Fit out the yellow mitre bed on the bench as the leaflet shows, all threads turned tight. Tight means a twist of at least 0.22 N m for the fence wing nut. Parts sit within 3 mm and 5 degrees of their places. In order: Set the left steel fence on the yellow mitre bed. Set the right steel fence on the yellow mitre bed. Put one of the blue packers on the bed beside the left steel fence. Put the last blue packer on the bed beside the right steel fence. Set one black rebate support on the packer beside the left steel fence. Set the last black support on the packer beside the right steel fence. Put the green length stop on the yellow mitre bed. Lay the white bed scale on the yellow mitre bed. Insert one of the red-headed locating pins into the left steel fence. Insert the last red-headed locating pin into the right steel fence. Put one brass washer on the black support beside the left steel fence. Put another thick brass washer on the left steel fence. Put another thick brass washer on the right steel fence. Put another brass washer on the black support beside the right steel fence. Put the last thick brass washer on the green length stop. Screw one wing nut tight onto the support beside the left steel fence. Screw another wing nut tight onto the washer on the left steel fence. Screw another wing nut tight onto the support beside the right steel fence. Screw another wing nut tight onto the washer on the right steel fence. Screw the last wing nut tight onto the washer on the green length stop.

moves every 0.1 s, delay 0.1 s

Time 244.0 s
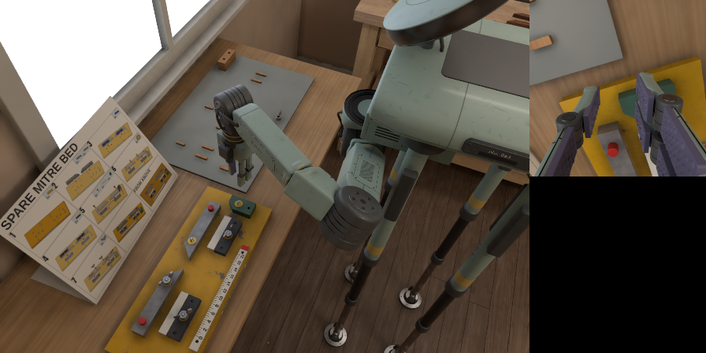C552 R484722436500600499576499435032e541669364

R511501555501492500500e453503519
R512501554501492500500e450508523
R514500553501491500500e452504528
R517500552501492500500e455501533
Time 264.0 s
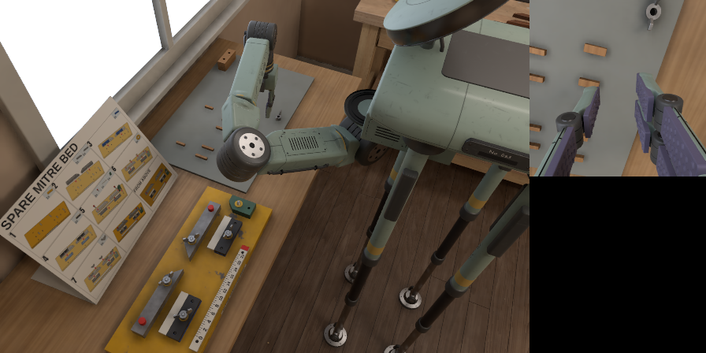C552 R501720496500600499597500475032e488671408

R526515529500511499500
R517524520501505500500
R508525509
R502521502
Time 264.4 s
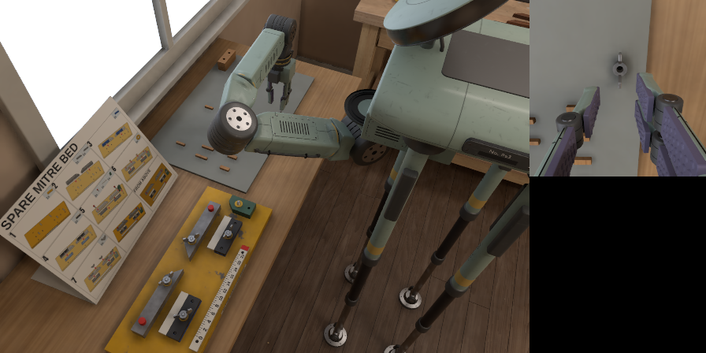C552 R513726509500600499591500458032e482671424

R500511500
hold
hold
R499500500
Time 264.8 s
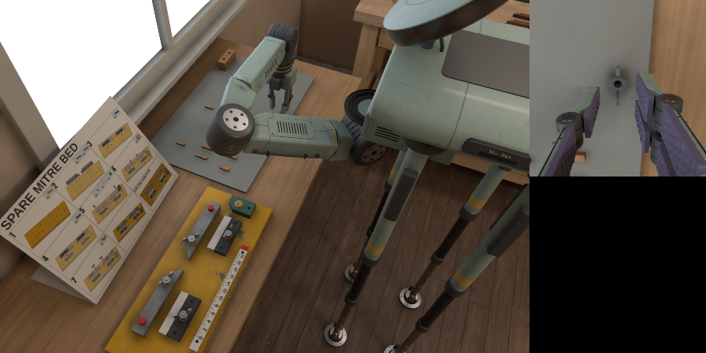C552 R513732510500600500591500458032e481673425

hold
hold
R500507500
R500514500
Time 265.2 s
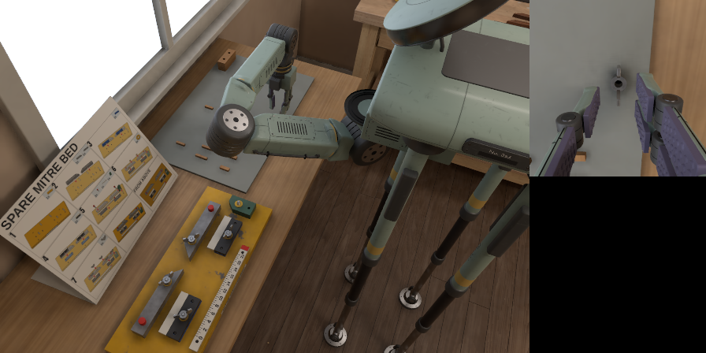C552 R513732510500600500591500458032e481673425

R500517500
R500515500
R500513500e497510502
R500512500e497510501
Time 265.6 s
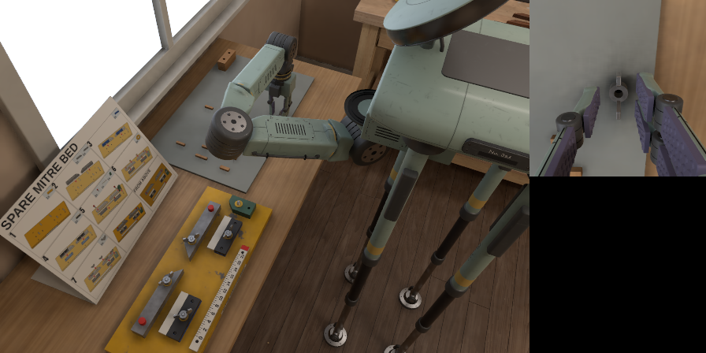C552 R513739510500600500591500458032e480676425

R500507499e499505500
Re501499500
hold
hold
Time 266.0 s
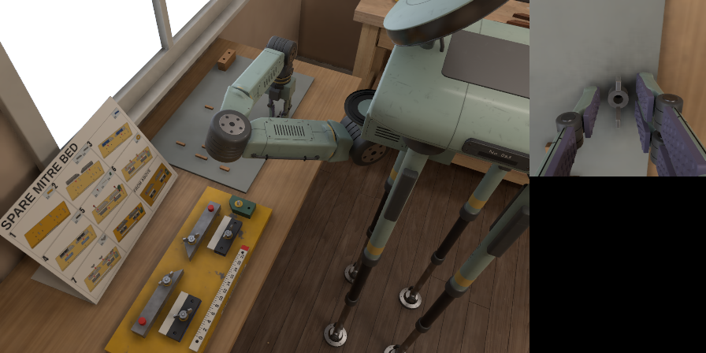C552 R513742509500600500591500458032e480678425

R500500500500500500468
hold
hold
hold
hold
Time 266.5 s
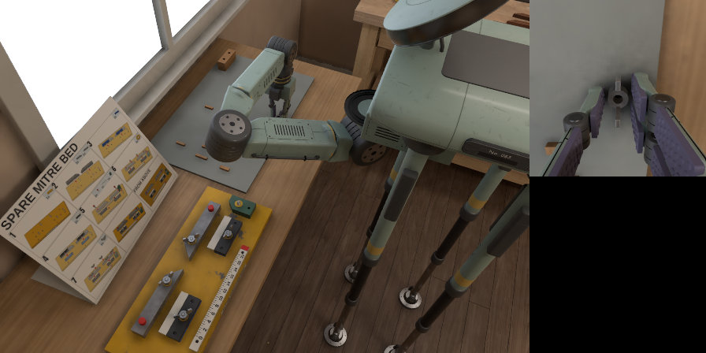C552 R513742509500600500591500458020e480678425

hold
hold
hold
hold
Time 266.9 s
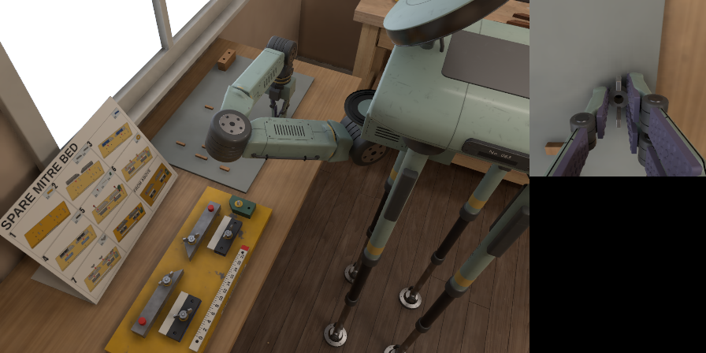C552 R513742509500600500591500458015e480678425

hold
R500490500
R499478499
R495468494
R489463487499499500500
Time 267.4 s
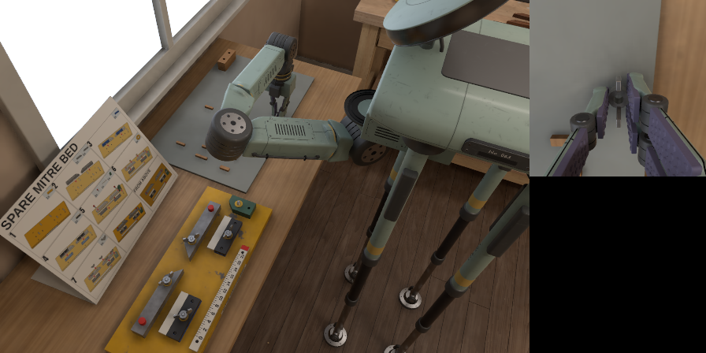C552 R513737509500600501591501458015e480676425

R480472475499496499500
R472485465500492499500
R467493459500489500500
R467498458499488501500
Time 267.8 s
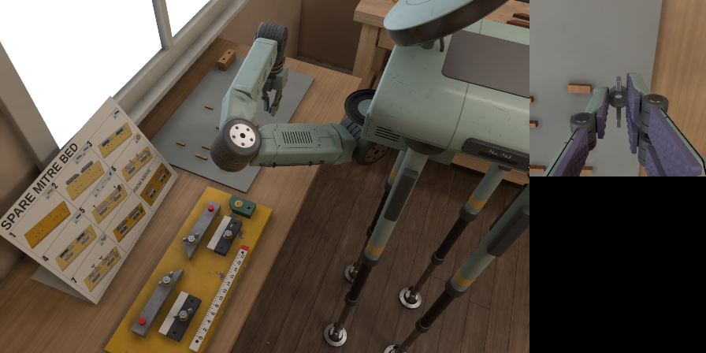C552 R505725499501600501593500464015e486674411

R469501457499488500500
R472501455500487500500
R476500452500486500500
R480500451499486501500e539494461
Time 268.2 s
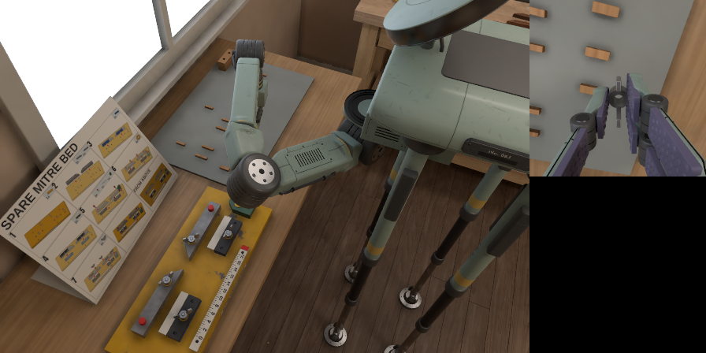C552 R491725480501600501598500482015e496679391

R485500449499486501500e544491462
R490500448499487500500e543500465
R494500448500487500500
R497500448500487500500e548499473
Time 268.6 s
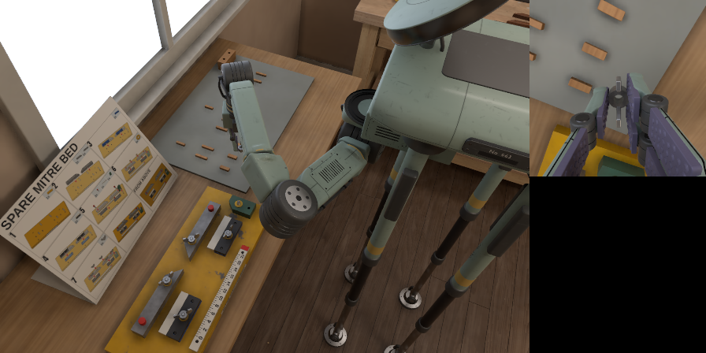C552 R484725458500600501600500503015e514679373

R499500448499488500500e552490477
R501500447499489500500
R501502451499490500500
R501504457500492500500
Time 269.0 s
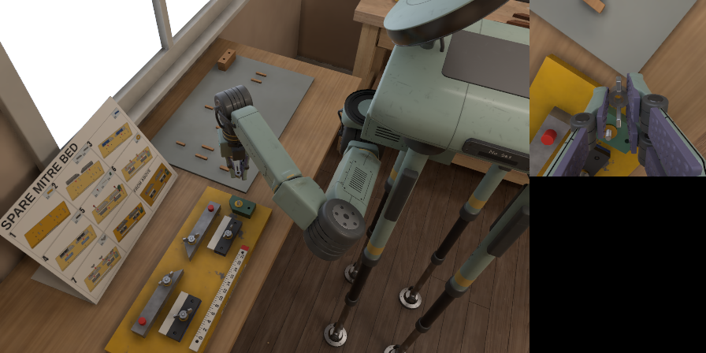C552 R483725434500600501598500521015e537679362

R501507468
R500509481499499500500
R500507491
hold
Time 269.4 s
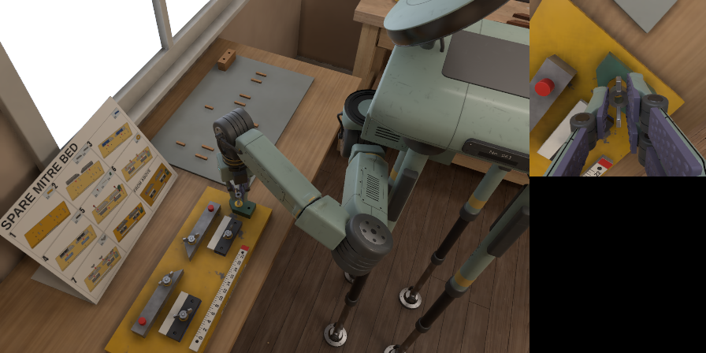C552 R484728420500600501596500528015e548684358

hold
hold
R499503501
R499507501
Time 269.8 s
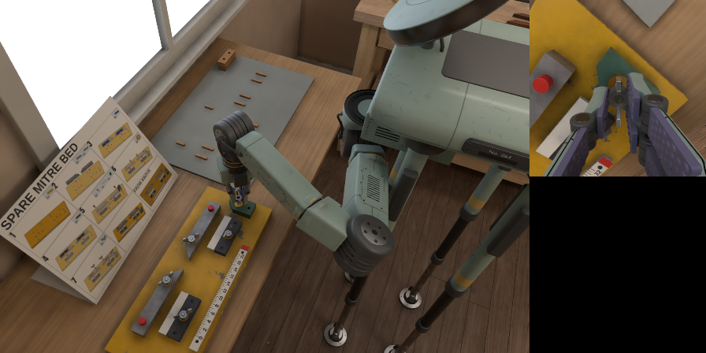C552 R484728419500600500596500528015e548684358

R499507501
R500506501
R500505500
R500507500
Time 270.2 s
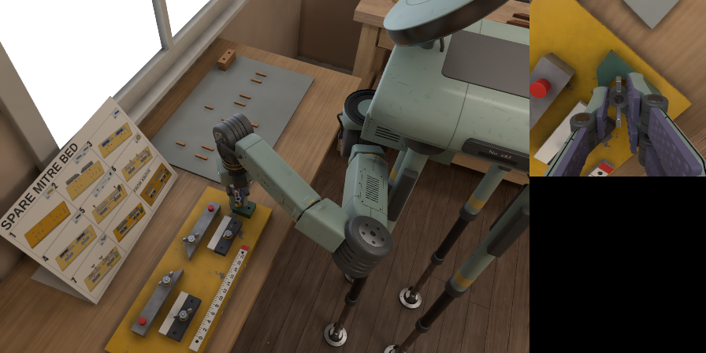C552 R483731420500600500596500528015e548685358

hold
hold
R499501501500511500500
R499501501500523500500e501496500
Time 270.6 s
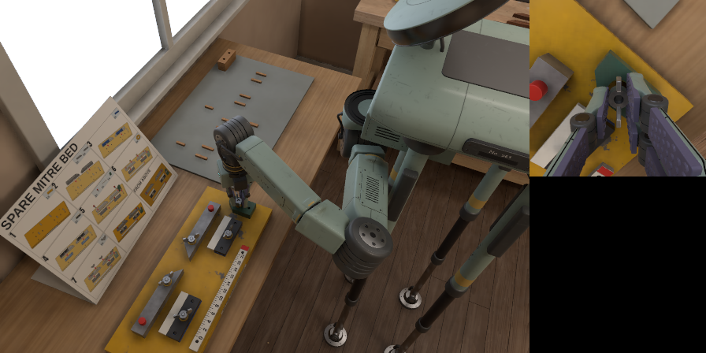C552 R484732419500600500596500528015e548686358

R500501501501535500500e502494501
R500501501501543500500
R500501501500547500500e501497500
R500501501500548500500e501496500
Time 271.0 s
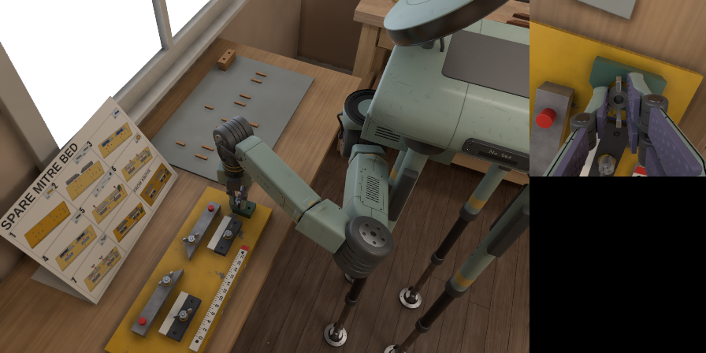C552 R484732420500600501598500480015e548686358

R500501501500548500500e499503499
R500501501500547500500e500499500
R500501500500548500500
R500501500500544500500e499502500
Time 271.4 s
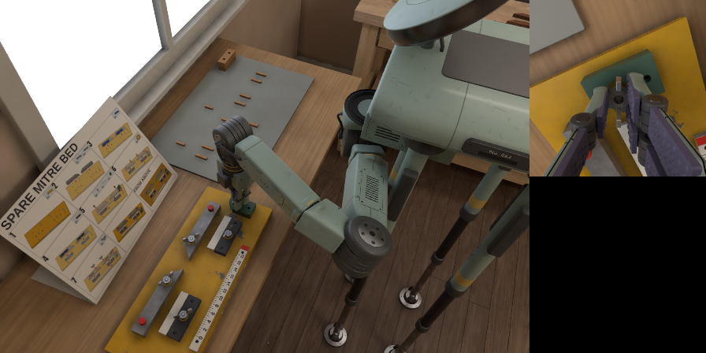C552 R484732420500600501560500420015e548685358

R500501500500527500500
R500501500500510500500
hold
hold
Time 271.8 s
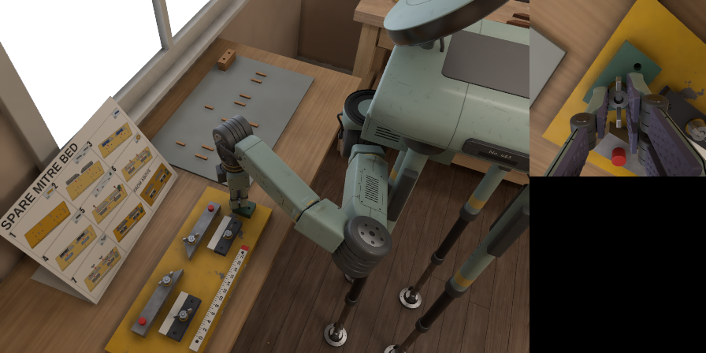C552 R484732420501600500522500402015e548685358

R500501500500500500524
hold
hold
hold
